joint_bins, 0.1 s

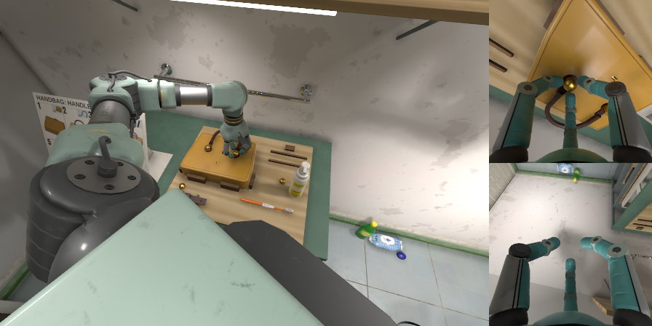R joints 75 65 -43 130 116 -115 6, 478 -299 425, 60 13 -79, -4 99 13, 38, tips 0 -27 147, 23 13 146, -23 13 146. L joints 53 66 -70 101 102 -95 68, 430 414 97, 0 0 -100, -100 -10 0, 27, tips 0 21 147, 19 -11 146, -18 -11 146. Torso joints 418. Base. Head 42 53. Camera 80 50 694, 44 40 -80, 67 -74 0

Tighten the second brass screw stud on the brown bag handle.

128 128 128 128 128 128 128 68 128 128 128 128 128 128 128 128 128 130 128 126 128 128 129 170 48 128 128 128 128 128 128 128 128 128 128 128 128 128 128 128
